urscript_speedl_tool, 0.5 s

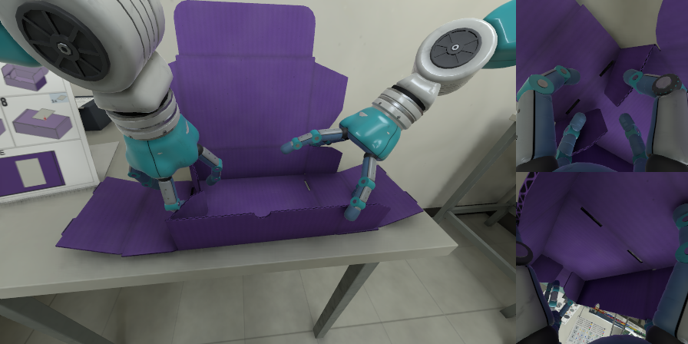R 110 215 260, -59 80 -9, 10 -4 -99, 126, tips 0 -92 110, 87 0 113, 0 89 112, -89 0 113. L -116 203 236, -5 94 33, -12 -33 94, 64, tips 0 40 123, 40 0 123, 0 -38 123, -39 0 123. Base. Head -6 38. Camera 272, 0 62 79, 100 0 0

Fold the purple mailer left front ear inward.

speedl(in_tool([0.000, 0.000, 0.000, 0.00, 0.00, 0.00]), a=5) # right
rq_move(0) # right
set_thumb([0.000, 0.000, 0.000]) # right
set_index([0.000, 0.000, 0.000]) # right
set_middle([0.000, 0.000, 0.000]) # right
set_ring([0.000, 0.000, 0.000]) # right
speedl(in_tool([0.003, 0.014, -0.075, 0.25, 0.03, -0.19]), a=5) # left
rq_move(117) # left
set_thumb([0.000, 0.003, 0.001]) # left
set_index([0.002, 0.000, 0.000]) # left
set_middle([0.000, -0.005, 0.001]) # left
set_ring([-0.002, 0.000, 0.000]) # left
set_base([0.000, 0.000, 0.000])
set_head([0.00, 0.00])
